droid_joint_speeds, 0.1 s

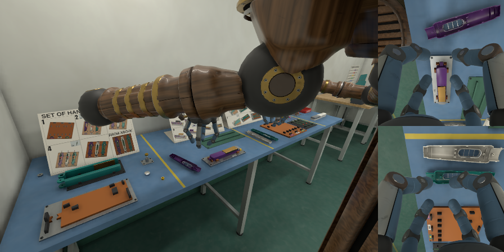R joints 74 74 -88 108 75 -97 70, 610 -452 928, 0 0 -100, 80 -60 0, 48, tips 0 -34 179, 34 0 179, 0 34 179, -34 0 179. L joints 48 76 -92 127 78 -96 -48, 525 136 948, 0 0 -100, 61 79 0, 60, tips 0 40 179, 40 0 179, 0 -40 179, -40 0 179. Torso joints 324. Base. Camera -125 494 1339, 84 -38 -39, -40 -91 2

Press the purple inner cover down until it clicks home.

[0.00, 0.00, 0.00, 0.00, 0.00, 0.00, 0.00, 0.75, 0.000, 0.000, 0.000, 0.000, 0.000, 0.000, 0.000, 0.000, 0.000, 0.000, 0.000, 0.000, 0.00, 0.00, 0.00, 0.00, 0.00, 0.00, 0.00, 0.69, 0.000, 0.000, 0.000, 0.000, 0.000, 0.000, 0.000, 0.000, 0.000, 0.000, 0.000, 0.000, 0.000, 0.000, 0.000, 0.00]
